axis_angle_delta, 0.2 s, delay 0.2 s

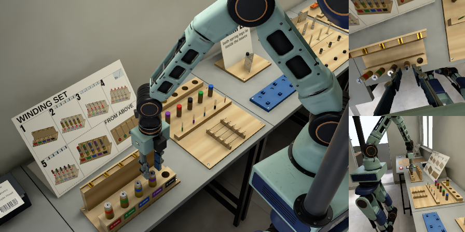R 330 341 129, 1 1 -100, 18 -98 -1, 36. Base. Camera -303 677 1049, 60 -39 -70, -54 -84 1

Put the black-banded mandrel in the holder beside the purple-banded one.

position: 5.4 -4.0 3.5; rotation: -0.04 0.01 1.00 10.2
base: 0.0 0.0 0.0
